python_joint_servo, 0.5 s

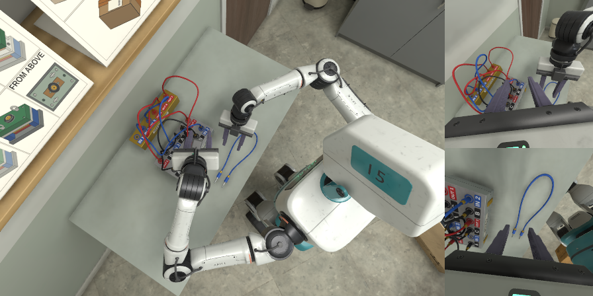R joints 100 5 -86 80 -67 82 137, 403 112 141, -17 30 -94, -87 -48 0, 50. L joints 90 63 -45 116 -81 86 16, 468 205 316, 54 -46 -71, -64 -76 0, 50. Torso joints 325. Base. Camera 249 290 1085, 17 -14 -97, -65 -76 0
right.servo_j([1.750, 0.091, -1.498, 1.403, -1.170, 1.432, 2.391])
right.gripper.move(0.050)
left.servo_j([1.564, 1.105, -0.783, 2.019, -1.418, 1.508, 0.276])
left.gripper.move(0.050)
torso.move(0.325)
base.move(0.000, 0.000, 0.000)

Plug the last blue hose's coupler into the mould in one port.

right.servo_j([1.723, 0.095, -1.477, 1.271, -1.143, 1.560, 2.049])
right.gripper.move(0.075)
